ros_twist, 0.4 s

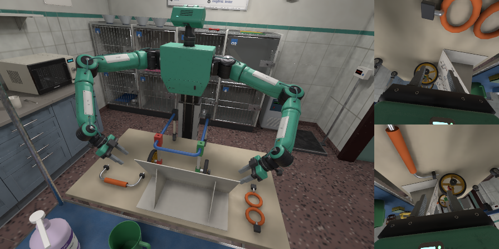R 632 -184 145, -18 66 -73, -98 -13 13, 54. L 572 408 123, 0 -63 -78, 100 -1 1, 57. Base. Camera 1204 250 761, -84 -17 -52, -23 97 5

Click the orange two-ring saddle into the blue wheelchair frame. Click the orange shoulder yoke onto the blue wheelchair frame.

right_twist: {linear: {x: 0.085, y: -0.050, z: -0.009}, angular: {x: -0.66, y: -0.10, z: 0.07}}
right_gripper: {position: 0.054}
left_twist: {linear: {x: 0.073, y: 0.102, z: -0.022}, angular: {x: 0.70, y: -0.01, z: -0.02}}
left_gripper: {position: 0.057}
cmd_vel: {linear: {x: 0.000, y: 0.000}, angular: {z: 0.000}}
